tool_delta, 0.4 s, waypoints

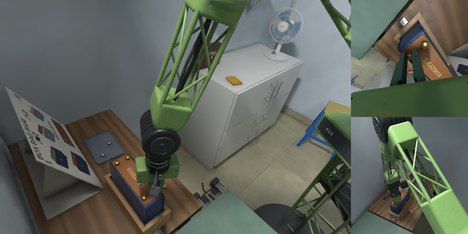R -5 584 371, 0 100 0, -97 0 -25, 14. Base. Camera 730, 6 62 78, 100 -9 0

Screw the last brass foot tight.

R500500499500500575487 B500500500
